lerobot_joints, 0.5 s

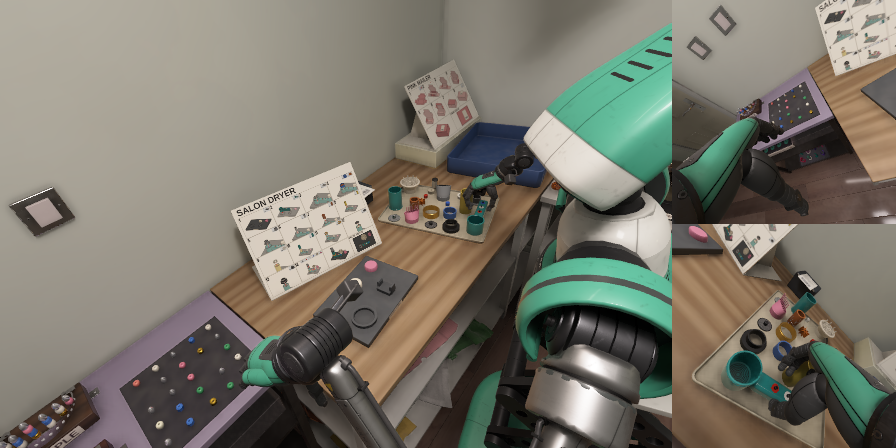R joints 95 123 -105 130 72 -37 11, 347 -448 67, 0 -1 -100, 100 3 0, 44, tips 15 18 124, 24 77 125, 6 76 125, -10 40 66, -21 39 60. L joints 21 62 30 118 67 -101 12, 445 429 278, 0 0 -100, -100 0 0, 96, tips 15 12 123, 21 -106 124, 4 -106 125, -13 -107 122, -28 -104 102. Torso joints 186. Base. Camera 164 602 799, 49 -64 -59, -84 -52 -15
{"right_j1.pos": 95.5, "right_j2.pos": 123.1, "right_j3.pos": -104.8, "right_j4.pos": 130.3, "right_j5.pos": 71.9, "right_j6.pos": -36.6, "right_j7.pos": 11.1, "right_grip.pos": 46, "right_thumb_x.pos": 15.1, "right_thumb_y.pos": 17.7, "right_thumb_z.pos": 124.2, "right_index_x.pos": 23.8, "right_index_y.pos": 76.5, "right_index_z.pos": 125.4, "right_middle_x.pos": 6.1, "right_middle_y.pos": 76.3, "right_middle_z.pos": 125.1, "right_ring_x.pos": -9.6, "right_ring_y.pos": 40.2, "right_ring_z.pos": 66.5, "right_little_x.pos": -21.3, "right_little_y.pos": 38.9, "right_little_z.pos": 59.9, "left_j1.pos": 21.3, "left_j2.pos": 61.6, "left_j3.pos": 29.5, "left_j4.pos": 117.9, "left_j5.pos": 67.4, "left_j6.pos": -100.9, "left_j7.pos": 12.0, "left_grip.pos": 100, "left_thumb_x.pos": 15.0, "left_thumb_y.pos": 12.0, "left_thumb_z.pos": 123.1, "left_index_x.pos": 21.1, "left_index_y.pos": -105.7, "left_index_z.pos": 124.2, "left_middle_x.pos": 4.0, "left_middle_y.pos": -106.2, "left_middle_z.pos": 125.3, "left_ring_x.pos": -12.6, "left_ring_y.pos": -106.9, "left_ring_z.pos": 121.5, "left_little_x.pos": -28.1, "left_little_y.pos": -104.4, "left_little_z.pos": 102.2, "t1.pos": 185.7, "forward.pos": 0.0, "left.pos": 0.0, "turn_left.pos": 0.0}

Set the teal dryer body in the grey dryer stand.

{"right_j1.pos": 96.0, "right_j2.pos": 120.8, "right_j3.pos": -110.6, "right_j4.pos": 128.2, "right_j5.pos": 66.2, "right_j6.pos": -32.5, "right_j7.pos": 14.3, "right_grip.pos": 46, "right_thumb_x.pos": 15.2, "right_thumb_y.pos": 17.1, "right_thumb_z.pos": 124.3, "right_index_x.pos": 23.8, "right_index_y.pos": 76.1, "right_index_z.pos": 125.5, "right_middle_x.pos": 6.4, "right_middle_y.pos": 76.0, "right_middle_z.pos": 125.3, "right_ring_x.pos": -10.5, "right_ring_y.pos": 39.8, "right_ring_z.pos": 66.5, "right_little_x.pos": -21.8, "right_little_y.pos": 38.9, "right_little_z.pos": 59.6, "left_j1.pos": 21.4, "left_j2.pos": 61.8, "left_j3.pos": 29.5, "left_j4.pos": 117.8, "left_j5.pos": 67.5, "left_j6.pos": -100.9, "left_j7.pos": 12.1, "left_grip.pos": 100, "left_thumb_x.pos": 15.0, "left_thumb_y.pos": 12.0, "left_thumb_z.pos": 123.1, "left_index_x.pos": 21.1, "left_index_y.pos": -105.7, "left_index_z.pos": 124.2, "left_middle_x.pos": 4.0, "left_middle_y.pos": -106.2, "left_middle_z.pos": 125.3, "left_ring_x.pos": -12.6, "left_ring_y.pos": -106.9, "left_ring_z.pos": 121.5, "left_little_x.pos": -28.2, "left_little_y.pos": -104.4, "left_little_z.pos": 102.2, "t1.pos": 184.9, "forward.pos": 0.0, "left.pos": 0.1, "turn_left.pos": 0.0}
